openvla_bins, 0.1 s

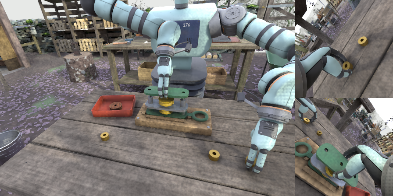R 66 -26 527, 8 87 49, -30 49 -82, 53, tips 13 6 105, 18 71 105, 4 72 105. L 277 163 398, 6 86 51, 55 -46 70, 30, tips 13 -19 104, 18 -61 105, 3 -64 105. Base. Camera 377, -7 -86 -50

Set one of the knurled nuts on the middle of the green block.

129 130 129 128 128 128 123 128 128 128 128 128 128 128 128 128 128 129 128 128 128 128 87 128 132 129 128 127 128 128 128 128 128 128 128
